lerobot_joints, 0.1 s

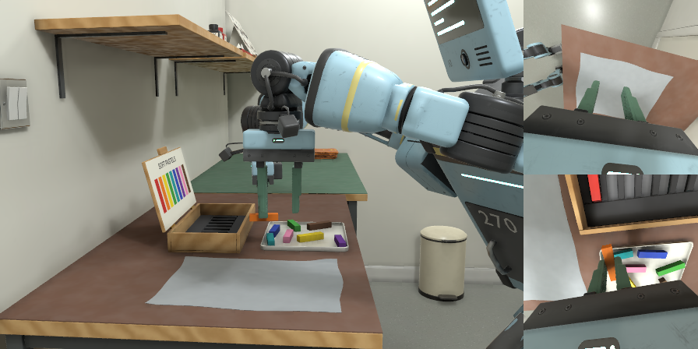R joints -17 130 53 98 112 -81 56, 538 -323 885, 0 0 -100, -31 -95 0, 15. L joints 141 -5 -83 42 96 -105 -68, 622 -7 975, 1 0 -100, 90 -44 1, 40. Torso joints 266. Base. Camera 912 721 1152, -33 -93 -16, -94 34 -2
{"right_j1.pos": -16.9, "right_j2.pos": 130.1, "right_j3.pos": 53.1, "right_j4.pos": 97.9, "right_j5.pos": 112.4, "right_j6.pos": -81.2, "right_j7.pos": 56.5, "right_grip.pos": 14, "left_j1.pos": 141.5, "left_j2.pos": -4.8, "left_j3.pos": -82.6, "left_j4.pos": 41.7, "left_j5.pos": 96.1, "left_j6.pos": -105.3, "left_j7.pos": -67.9, "left_grip.pos": 37, "t1.pos": 266.5, "forward.pos": 0.0, "left.pos": 0.0, "turn_left.pos": 0.0}

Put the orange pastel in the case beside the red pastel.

{"right_j1.pos": -21.5, "right_j2.pos": 135.0, "right_j3.pos": 52.9, "right_j4.pos": 81.4, "right_j5.pos": 113.9, "right_j6.pos": -82.2, "right_j7.pos": 48.7, "right_grip.pos": 11, "left_j1.pos": 141.5, "left_j2.pos": -4.8, "left_j3.pos": -82.5, "left_j4.pos": 41.7, "left_j5.pos": 96.1, "left_j6.pos": -105.4, "left_j7.pos": -67.9, "left_grip.pos": 37, "t1.pos": 266.4, "forward.pos": 0.1, "left.pos": 0.0, "turn_left.pos": 0.0}
